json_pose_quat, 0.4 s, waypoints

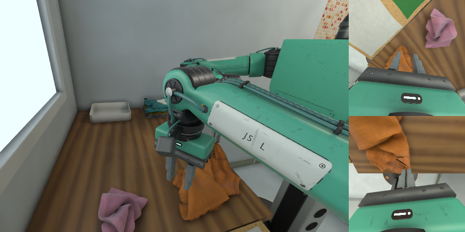R 410 -45 902, 0 1 -100, 32 -95 -1, 3. L 611 187 948, 0 -1 -100, 73 -68 0, 34. Base. Camera 697 457 1227, -21 -89 -41, -98 19 8
{"right": {"position": [0.410, -0.045, 0.902], "rotation": [0.003, -0.987, -0.161, -0.002], "gripper": 0.003}, "left": {"position": [0.611, 0.187, 0.948], "rotation": [0.002, 0.917, 0.398, -0.003], "gripper": 0.034}, "base": [0.000, 0.000, 0.000]}

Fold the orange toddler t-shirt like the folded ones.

{"right": {"position": [0.416, -0.097, 0.897], "rotation": [0.002, -0.987, -0.161, -0.001], "gripper": 0.001}, "left": {"position": [0.610, 0.123, 0.934], "rotation": [0.000, 0.906, 0.423, -0.001]}}
